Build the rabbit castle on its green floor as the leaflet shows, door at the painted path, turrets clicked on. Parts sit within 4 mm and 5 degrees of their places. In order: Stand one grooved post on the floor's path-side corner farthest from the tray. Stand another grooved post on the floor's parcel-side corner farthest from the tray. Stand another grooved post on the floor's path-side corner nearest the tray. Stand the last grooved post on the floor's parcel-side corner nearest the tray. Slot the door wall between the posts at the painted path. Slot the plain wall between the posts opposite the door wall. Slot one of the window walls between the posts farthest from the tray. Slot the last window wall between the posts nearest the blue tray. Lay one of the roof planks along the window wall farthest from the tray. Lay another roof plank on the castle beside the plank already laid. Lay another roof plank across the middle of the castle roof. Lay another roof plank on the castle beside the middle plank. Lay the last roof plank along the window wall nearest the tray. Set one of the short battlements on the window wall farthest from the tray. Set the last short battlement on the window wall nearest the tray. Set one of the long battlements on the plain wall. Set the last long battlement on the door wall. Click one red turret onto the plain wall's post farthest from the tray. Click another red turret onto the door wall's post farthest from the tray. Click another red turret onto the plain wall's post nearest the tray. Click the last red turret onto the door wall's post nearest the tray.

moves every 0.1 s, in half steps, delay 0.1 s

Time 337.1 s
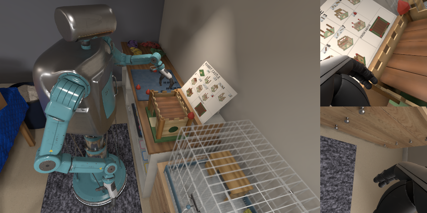C541 R459761343447583483573535441096t515488623i521606624m504606625e406673348 L536683526503600500403503522055t515488624i521418626m504418625e447654550

L448568591499474503500e424504502
L449574588502474503500
L449578585502474503500
L450578583501476502500
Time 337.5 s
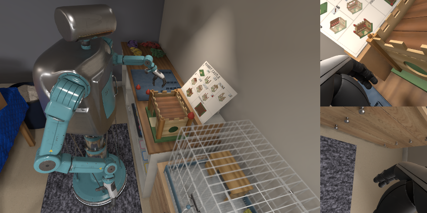C541 R459761343447583483573535441096t515488623i521606624m504606625e406673348 L524698545501600500400501503055t515488624i521418626m504418625e430655551

L449578585501476502500
L449578585501476502500
L454572578499478503500
L458562568501480502500
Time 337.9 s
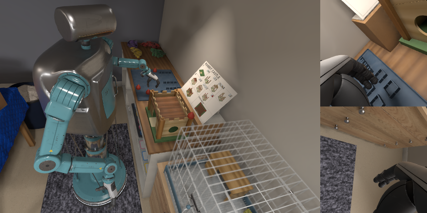C541 R459761343447583483573535441096t515488623i521606624m504606625e406673348 L513714564500600500401500485055t515488624i521418626m504418625e420657548

L469548552500484500500
L479532534500490500500
L490516518
L497506507501498502500
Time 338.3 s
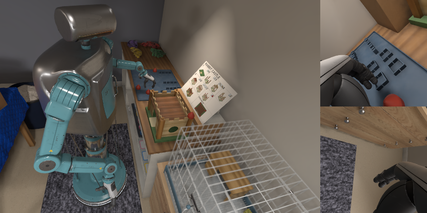C541 R459761343447583483573535441096t515488623i521606624m504606625e406673348 L507723574500600499403500475055t515488624i521418626m504418625e418659547

hold
hold
L501506497
L502512496502500499500
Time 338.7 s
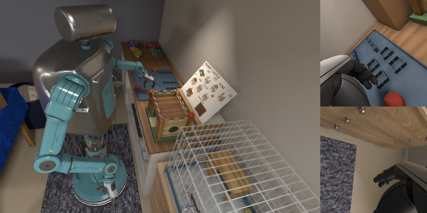C541 R459761343447583483573535441096t515488623i521606624m504606625e406673348 L507724574499600500403499475055t515488624i521418626m504418625e418659547

L503522498
L502530499
L500536500
L502536499
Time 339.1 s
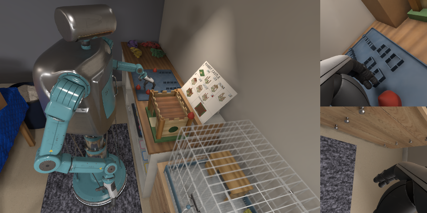C541 R459761343447583483573535441096t515488623i521606624m504606625e406673348 L508729573500600500403500475055t515488624i521418626m504418625e419660545

L500536500
L500534500
L500526500
L500516500
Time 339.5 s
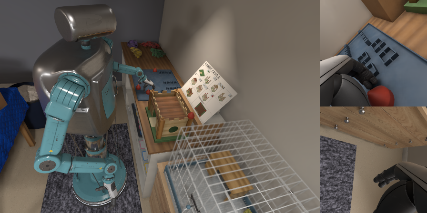C541 R459761343447583483573535441096t515488623i521606624m504606625e406673348 L508737573500600500403500475055t515488624i521418626m504418625e422662544

L501508502
hold
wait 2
Lt500494500i500506500m500505500
Lt500489500i500511500m500511500
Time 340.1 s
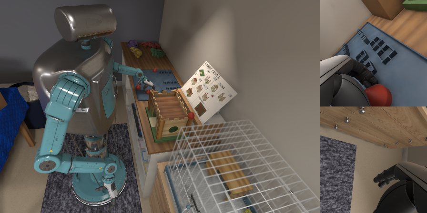C541 R459761343447583483573535441096t515488623i521606624m504606625e406673348 L508738574500600500403500475055t515488624i521418626m504418625e423663543

Lt500495500i500503500m500501500
Lt501484497i500509498m500505499
Lt500502500i500501500m500503500
Li500501500
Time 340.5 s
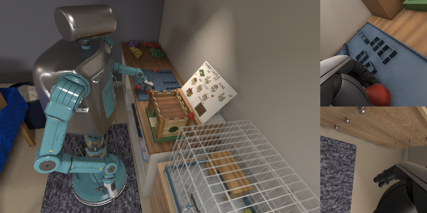C541 R459761343447583483573535441096t515488623i521606624m504606625e406673348 L508738574500600500403500475041t515480624i521425625m504423625e423663543

Lt500495500i500504500m500501500
Lt502477495i500512497m501503499
Lt503464488i499520494m501507497
Lt502474493i499516496m500507498
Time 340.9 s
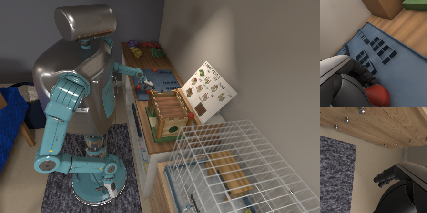C541 R459761343447583483573535441096t515488623i521606624m504606625e406673348 L508738574500600500403500475037t515479624i521427625m504426625e423663543

Lt501481495i499513497m500506498
hold
Lt502483495
Lt502484496i500512498m501505499
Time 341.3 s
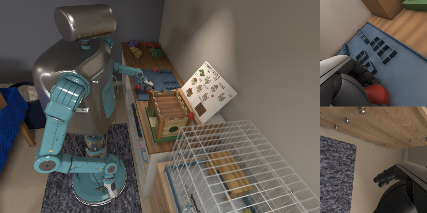C541 R459761343447583483573535441096t515488623i521606624m504606625e406673348 L508738574500600500403500475035t515477624i521427625m504425625e423663543

Li500511498
L500494500t501483496i499512498
L499482498
L501466494500502500500
L503446486499506498500
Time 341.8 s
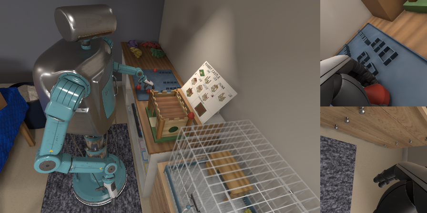C541 R459761343447583483573535441096t515488623i521606624m504606625e406673348 L508736573500600500403500475036t515477624i521427625m504425625e422663543

L504428469500510500500t502482496i500513497
L509416450500516500500t502481495m500506498
L512410436500522500500t502480495i499514496e479480515
L515408425498526501500t502481495
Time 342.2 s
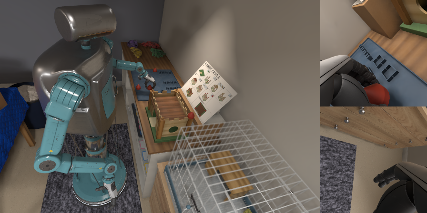C541 R459761343447583483573535441096t515488623i521606624m504606625e406673348 L509720565500600501401500484035t515477624i522428625m504425625e417659546

L516406420498528501500i499513497
L515408418500528500500t502480495
L514408416499528498500t503478494i499514497m500506499
L516406415498528501500
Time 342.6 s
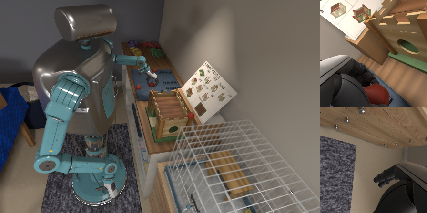C541 R459761343446583483573535441096t515488623i521606624m504606625e406673348 L512700548501600501400500504035t515477624i521428625m504425625e416654551

L516410415498530501500
L517418414498530501500
L518432407498532501500t502480494
L520450399498534501500
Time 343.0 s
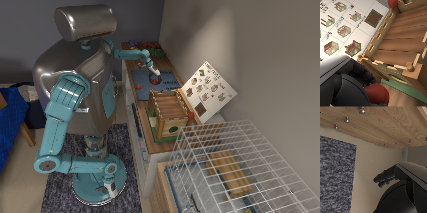C541 R459761343446583483573535441096t515488623i521606624m504606625e406673348 L516681530500600501403500526035t516477624i521427625m503425625e423648557

L522470390497538499500
L522488383497540499500t501481495m501506498e582514485
L523498378497542499500e588536464
L524502375497542499500e592546448
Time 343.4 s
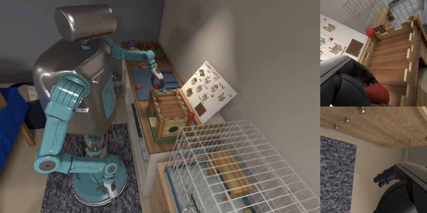C541 R459760343447583483573535441096t515488623i521606624m504606625e406673348 L520676505500600501415500552035t516477624i521427625m504425625e440646558

L524502375500542500500e592544436
L523502378500542500500e590538428
L522500376497542499500
L522502376497542499500
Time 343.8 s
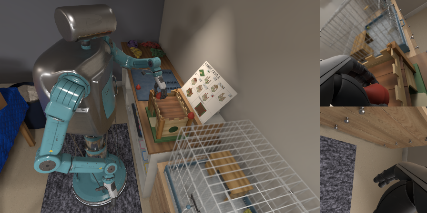C541 R459761343447583483573535441096t515488623i521606624m504606625e406673348 L525677479500600501435499576035t516477624i521427625m504425625e460655545

L523502378499542498500
L521504379499540498500
L519508390500536500500
L516514408500530500500
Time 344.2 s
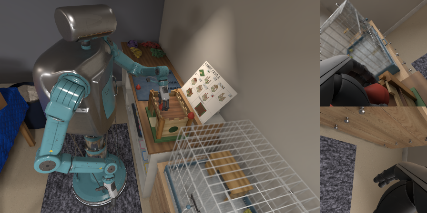C541 R459761343446583483573535441096t515488623i521606624m504606625e406673348 L529677452500600500461500592035t516477624i521427625m504425625e477657526

L512516436497522499500
L507514463497514499500
L503510482
hold
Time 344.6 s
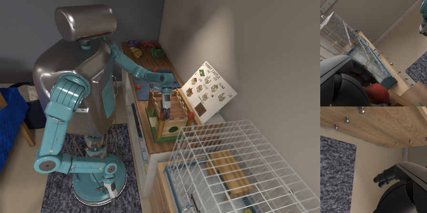C541 R459761343447583483573535441096t515488623i521606624m504606625e406673348 L531681440500600500475500597035t516477624i521427625m504425625e484657514

L500502500
hold
hold
L498502501
L497506502499500498500
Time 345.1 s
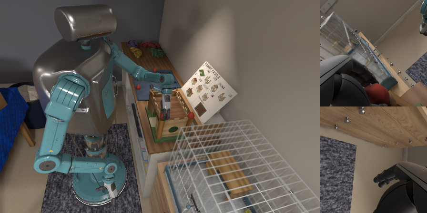C541 R459761343447583483573535441096t515488623i521606624m504606625e406673348 L531681440500600500475500597035t516477624i521427625m504425625e484657514

L495508503497500499500
L495508503497500499500
L497508502497500499500
L498508501
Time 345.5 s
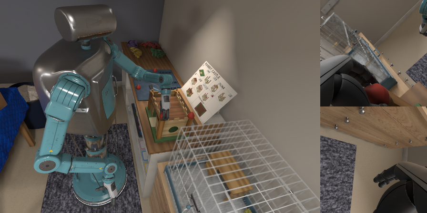C541 R459761343447583483573535441096t515488623i521606624m504606625e406673348 L531682440501600498475502597035t516477624i521427625m504425625e482658515

L500506500
L500506500
L500508500
L500510500
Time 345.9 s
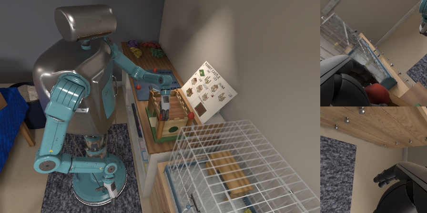C541 R459761343447583483573535441096t515488623i521606624m504606625e406673348 L530684440501600497475503597035t516477624i521427625m504425625e482659515

L500510500
L500510500
L500508500
hold
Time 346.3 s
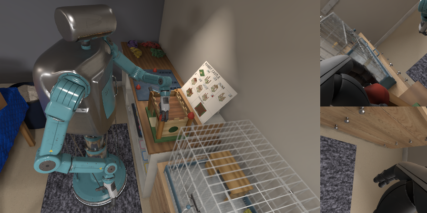C541 R459761343447583483573535441096t515488623i521606624m504606625e406673348 L530686440501600497475503597035t516477624i521427625m504425625e481660515

hold
Lt501476493i500517496m500508498
Lt501471490i500521494m500510497
Lt502470490
Lt503467488i499523493m501513496
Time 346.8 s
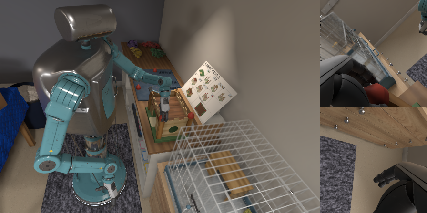C541 R459761343447583483573535441096t515488623i521606624m504606625e406673348 L530686440501600497475503597035t515476624i522428625m504425625e481660515

L500502500
L500506500
L500508500
L500512500
L500516500
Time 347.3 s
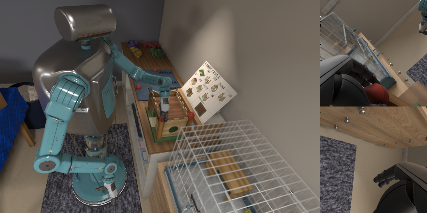C541 R459761343447583483573535441096t515488623i521606624m504606625e406673348 L530687440501600497475503597034t515476624i522429625m504425625e481660515

L501520502
L499522503
L499526503
L503500501500500500500
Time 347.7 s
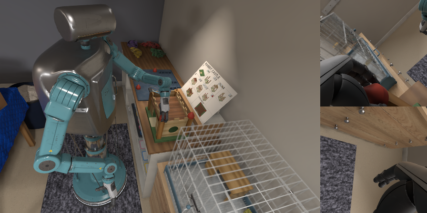C541 R459761343447583483573535441096t515488623i521606624m504606625e406673348 L530687440501600497475504597034t515476624i522429625m504426624e480660515

L501498502501500502500
hold
hold
hold
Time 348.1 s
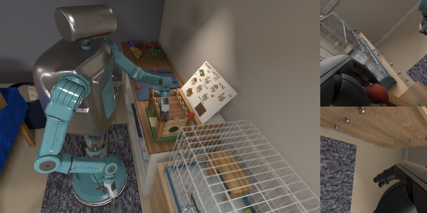C541 R459761343446583483573535441096t515488623i521606624m504606625e406673348 L531687440501600497475503597034t515476624i523429625m504426624e480660515

hold
Lt502476493i498515496m500509498
L498502501t501493499i499504500m500503500
Lt500501500i500499500m500499500
Lt500501500
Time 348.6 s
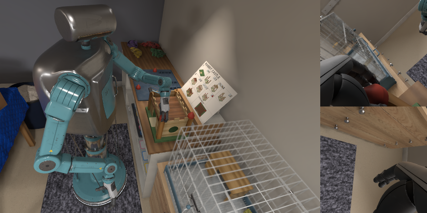C541 R459761343447583483573535441096t515488623i521606624m504606625e406673348 L530687440501600497475503597035t515477624i522428625m503425625e480660515

Lt500501500i500498500m500498500
Lt500502500i500498500m500498500
L500500500t500508500i500494500m500493500
Lt500512500i499491500m501491500
Lt501512500i499493500m501493500
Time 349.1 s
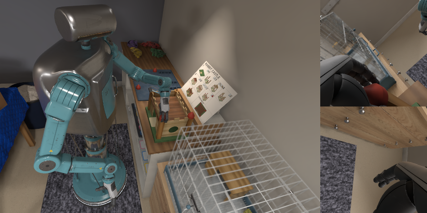C541 R459761343447583483573535441096t515488623i521606624m504606625e406673348 L530687440501600497475503597042t515480624i523425625m503422625e480660515

Lt500505500m500498500
L500498500t501500500m500502500
L500488500t500498500
L500474500
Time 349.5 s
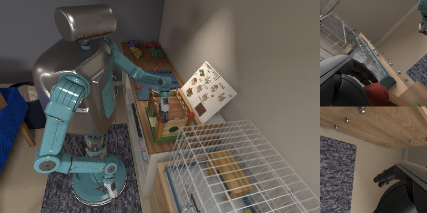C541 R459761343447583483573535441096t515488623i521606624m504606625e406673348 L530687440501600497475503597058t515490624i522418625m504416625e480660515

L500454500
L500436500
L500422500
L501420506500496500500
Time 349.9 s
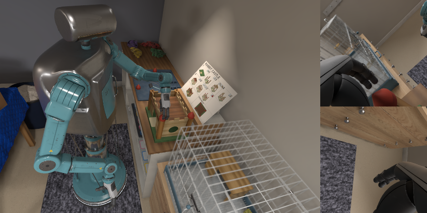C541 R459761343447583483573535441096t515488623i521606624m504606625e406673348 L530678440501600497475503597056t515489624i522418625m504417625e483657516

L504432521501488502500
L505452542501478502500
L507476564500466500500
L508498582500458500500
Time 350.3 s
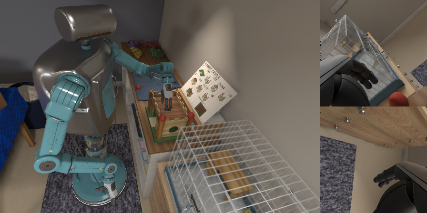C541 R459761343447583483573535441096t515488623i521606624m504606625e406673348 L531663445501600497466503594056t515489624i522418625m504417625e487652518

L508512594501452502500
L507520599501448502500
L505524600502446499500
L504522598502446499500
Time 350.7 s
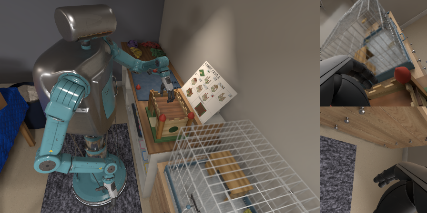C541 R459761343447583483573535441096t515488623i521606624m504606625e406673348 L533665464501600498436502577056t515489624i522418625m504417625e478653531

L503522599501446502500e442506543
L500522599501446502500
L496522596501446502500
L493522596501446502500
